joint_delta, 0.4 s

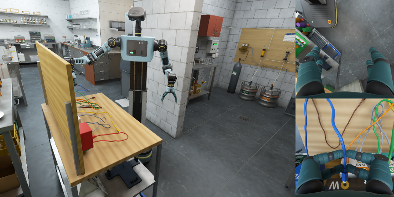R joints 6 52 6 87 51 -99 -48, 416 -508 1060, -1 1 -100, 74 67 0, 1, tips 19 -8 109, 19 9 109, -19 9 108, -19 -8 108. L joints -29 14 14 122 19 -96 -94, 272 338 953, 0 0 -100, 0 100 0, 112, tips 19 66 131, 19 -66 131, -19 -66 131, -19 66 131. Torso joints 927. Base. Camera 1671 204 1540, -92 -4 -39, -7 100 5

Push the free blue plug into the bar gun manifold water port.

R517500488478494511486499t500515485i500479478m500479479r500520479 Lt500500500r500500500 B500500500
